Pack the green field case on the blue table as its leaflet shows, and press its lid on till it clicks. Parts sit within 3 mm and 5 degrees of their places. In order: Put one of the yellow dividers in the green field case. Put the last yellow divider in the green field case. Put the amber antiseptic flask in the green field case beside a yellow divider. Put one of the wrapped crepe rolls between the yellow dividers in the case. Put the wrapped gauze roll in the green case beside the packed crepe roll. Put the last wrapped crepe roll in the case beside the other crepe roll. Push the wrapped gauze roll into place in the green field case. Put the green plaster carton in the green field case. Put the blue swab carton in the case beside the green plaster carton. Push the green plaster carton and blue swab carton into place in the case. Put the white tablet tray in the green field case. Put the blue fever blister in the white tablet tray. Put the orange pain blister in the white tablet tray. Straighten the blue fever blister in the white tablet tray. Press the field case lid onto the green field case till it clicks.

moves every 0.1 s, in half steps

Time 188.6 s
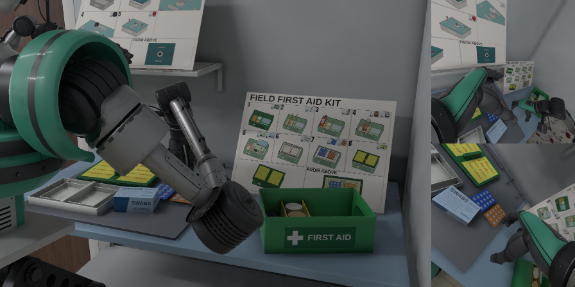C517 R479595503507599485511514598082t515498624i523595625m506595625r491540566l479539559e505582417 L438528528571555456443507418096t515512623i521394624m504394625r487393622l472396602e330565517

R395514534511500506500
R397516533511500506500
R401516534514502507500
R410518529514502507500
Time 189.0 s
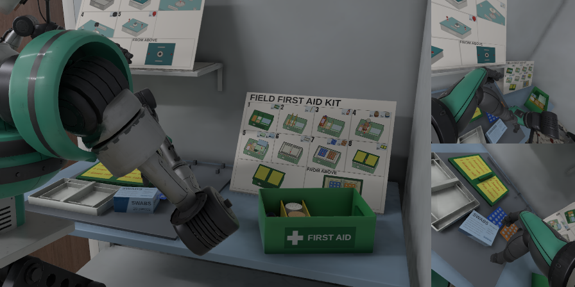C517 R458598511503600494512506599082t515498624i523595625m506595625r491540566l479539559e496588426 L438528528571555456443507418096t515512623i521394624m504394625r487393622l472396602e330565517

R436528518511502506500
R467538508509502505500
R490528502
hold
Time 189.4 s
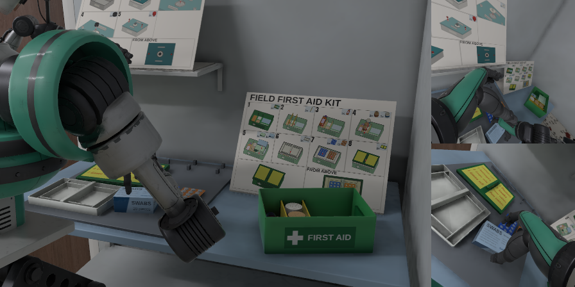C517 R449604514500600500513500599082t515498624i523595625m506595625r491540566l479539559e491591425 L438528528571555456443507418096t515512623i521394624m504394625r487393622l472396602e330565517

R500500500
R500500500
R500502500
R503512503500498500500
R507520506
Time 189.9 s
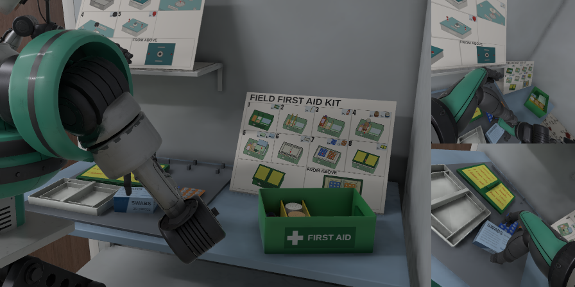C517 R449605514500600500513500599082t515498624i523595625m506595625r491540566l479539559e491591425 L438528528571555456443507418096t515512623i521394624m504394625r487393622l472396602e330565517

R504526505500498500500
R501524502
R500522500
R500516500
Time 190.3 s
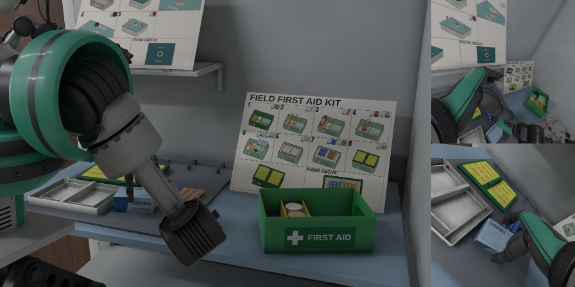C517 R450610515500600500512500599082t515498624i523595625m506595625r491540566l479539559e491591423 L438528528571555456443507418096t515512623i521394624m504394625r487393622l472396602e330565517

R500510500
hold
hold
hold
Rt500506500i500495500m500495500
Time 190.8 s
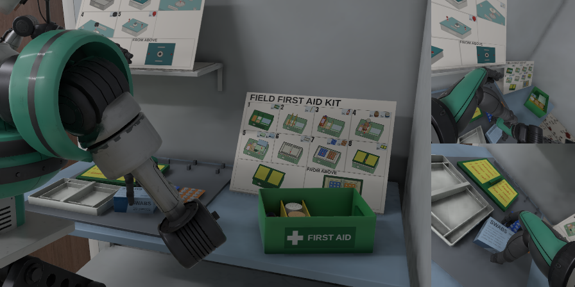C517 R450612515500600500512500599082t515498624i523595625m506595625r491540566l479539559e491591422 L438528528571555456443507418096t515512623i521394624m504394625r487393622l472396602e330565517

hold
Ri500495500m500495500
Rt500505500i500495500m500495500
Rt500505500i500495500m500495500
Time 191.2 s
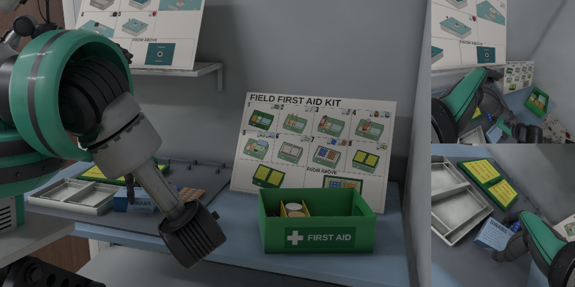C517 R450612515500600500512500599067t515505624i523588625m506588625r491540566l479539559e491591422 L438528528571555456443507418096t515512623i521394624m504394625r487393622l472396602e330565517

Rt500505500i500495500m500495500
Rt500505500i500495500m500495500
Rt499500500i501500500m500499500
Rt500505500i500498500m500499500r500500499
Rt500510500i500497500m500497500r500500497l500500498
